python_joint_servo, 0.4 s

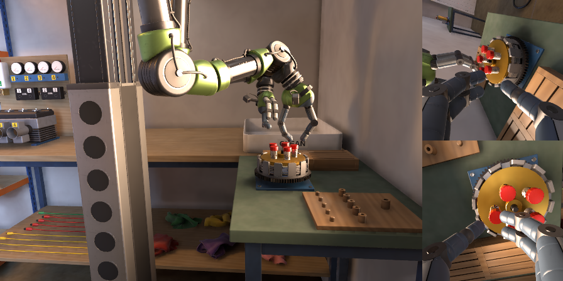R joints -43 0 102 -31 -77 -129, 428 32 990, -1 0 -100, -99 13 1, 20, tips 0 -19 146, 12 18 147, -12 18 146. L joints 23 -13 110 20 -108 -97, 361 174 1015, 9 -87 -48, -20 46 -87, 20, tips 0 19 146, 12 -18 146, -12 -18 147. Torso joints 811. Base. Camera 296 -873 1167, -13 97 -20, 99 12 -3
right.servo_j([-0.756, 0.004, 1.783, -0.535, -1.340, -2.255])
right.gripper.move(0.020)
right.move_thumb(0.000, -0.019, 0.146)
right.move_index(0.012, 0.018, 0.147)
right.move_middle(-0.012, 0.018, 0.146)
left.servo_j([0.400, -0.227, 1.925, 0.347, -1.892, -1.689])
left.gripper.move(0.020)
left.move_thumb(0.000, 0.019, 0.146)
left.move_index(0.012, -0.018, 0.146)
left.move_middle(-0.012, -0.018, 0.147)
torso.move(0.811)
base.move(0.000, 0.000, 0.000)

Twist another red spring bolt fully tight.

right.servo_j([-0.754, -0.021, 1.753, -0.522, -1.263, -2.263])
right.gripper.move(0.021)
right.move_thumb(0.000, -0.019, 0.145)
left.move_thumb(0.000, 0.020, 0.146)
left.move_index(0.012, -0.017, 0.146)
left.move_middle(-0.012, -0.019, 0.147)
